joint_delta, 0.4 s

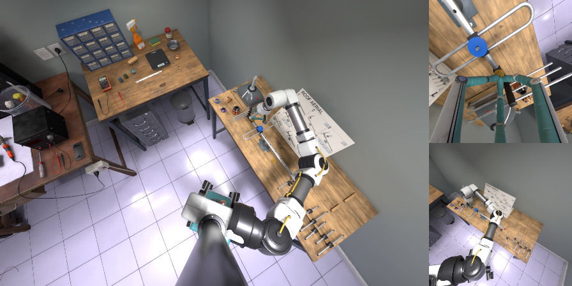R joints 76 26 -64 73 -108 88 142, 670 -36 119, 16 20 -97, 16 96 22, 1, tips 0 -10 196, 6 6 196, 2 -2 192. Torso joints 335. Base. Camera 72 13 1035, 33 14 -93, 36 -93 -1

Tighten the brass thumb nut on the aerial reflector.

R500502501501502501498517t500494503i508502503m484509508 B500500500
